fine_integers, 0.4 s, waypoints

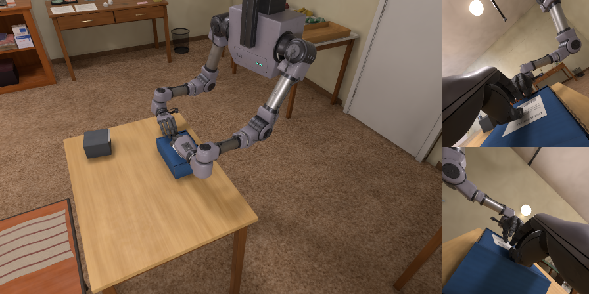R 446 -110 841, 22 74 -64, 24 59 77, 4, tips 17 43 121, 22 62 126, 5 62 125, -12 62 122, -31 63 109. L 470 -23 854, -14 -75 -64, 7 64 -77, 17, tips 13 -30 124, 22 -61 125, 5 -62 125, -12 -62 122, -31 -63 109. Base. Camera 1049 848 1702, -53 -56 -64, -74 67 2
44560,-10978,84124,4801,27126,12859,356,1668,4299,12141,2173,6155,12568,500,6156,12487,-1208,6167,12160,-3140,6292,10895,46981,-2350,85376,-1858,-27526,12786,1698,1325,-2951,12381,2173,-6137,12528,500,-6160,12483,-1211,-6208,12176,-3133,-6259,10926,0,0,0

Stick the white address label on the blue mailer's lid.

44306,-10985,83635,4837,27165,12809,3094,1272,1488,12638,2200,6157,12568,500,6074,12483,-1229,6182,12166,-3151,6293,10893,45748,-3925,84436,-1829,-27459,12799,4111,925,-496,12532,2169,-6104,12539,500,-6179,12470,-1246,-6201,12179,-3136,-6300,10933,-5,-12,-3
